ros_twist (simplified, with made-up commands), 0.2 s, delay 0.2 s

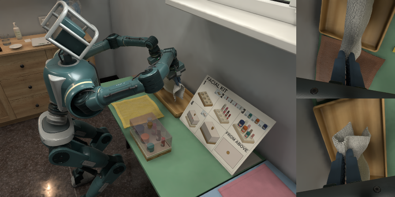R 579 -168 183, 36 1 -93, -93 -1 -36, 4. L 572 17 181, 36 1 -93, -93 -1 -36, 4. Base. Camera -47 -1016 823, 37 72 -59, 89 -45 1

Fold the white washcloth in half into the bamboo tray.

right_twist: {linear: {x: 0.137, y: -0.047, z: -0.030}, angular: {x: -0.02, y: -0.21, z: -0.04}}
right_gripper: {position: 0.000}
left_twist: {linear: {x: 0.138, y: -0.051, z: -0.032}, angular: {x: 0.01, y: -0.15, z: 0.00}}
left_gripper: {position: 0.000}
cmd_vel: {linear: {x: 0.000, y: 0.000}, angular: {z: 0.00}}
